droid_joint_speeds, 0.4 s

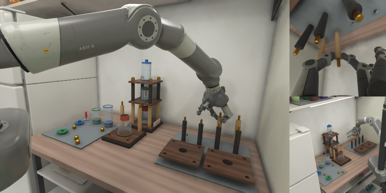R joints 7 66 16 49 -32 43 -86, 942 -6 146, 50 0 -86, 10 99 6, 15, tips 0 -19 175, 30 113 166, 0 19 177, -30 113 166. Torso joints 799. Base. Camera 187 -419 417, 56 80 -21, 82 -57 2

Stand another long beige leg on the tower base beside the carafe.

[0.01, -0.15, 0.01, 0.02, 0.00, 0.15, -0.06, 1.00, 0.000, 0.000, 0.000, 0.000, -0.025, 0.014, 0.000, 0.000, 0.000, 0.000, -0.014, 0.008, 0.000, 0.000, 0.000, 0.000]
